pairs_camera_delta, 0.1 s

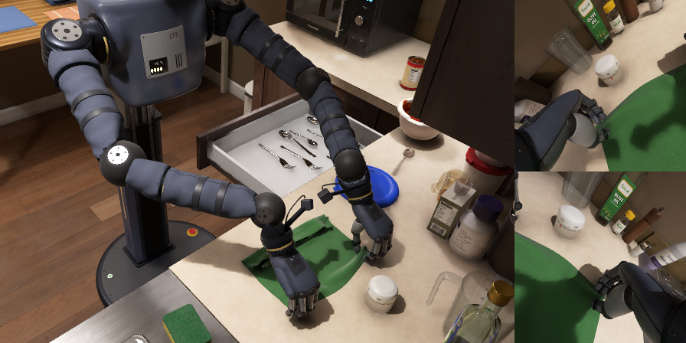R 87 275 964, -7 77 63, 66 51 -55, 14, tips 15 32 124, 21 62 125, 4 59 125, -12 61 121, -28 61 109. L 255 195 1082, -7 78 63, -66 -50 55, 15, tips 15 -30 125, 21 -60 125, 4 -58 125, -13 -61 121, -28 -61 109. Base. Camera 1741, 7 -77 -63

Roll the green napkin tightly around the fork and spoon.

R: position x=+0 y=+5 z=+2 rotation rx=+0.0 ry=-0.1 rz=+0.2 grip=-8 thumb thumb_x=+0 thumb_y=+4 thumb_z=+0 index index_x=+0 index_y=-4 index_z=+0 middle middle_x=+0 middle_y=-5 middle_z=+0 ring ring_x=+0 ring_y=-4 ring_z=+0 little little_x=+0 little_y=-6 little_z=+0 | L: position x=+1 y=+4 z=+2 rotation rx=+0.1 ry=+0.0 rz=-0.1 grip=-9 thumb thumb_x=+0 thumb_y=-5 thumb_z=+0 index index_x=+0 index_y=+5 index_z=+0 middle middle_x=+0 middle_y=+5 middle_z=+0 ring ring_x=+0 ring_y=+4 ring_z=+0 little little_x=+0 little_y=+5 little_z=+0
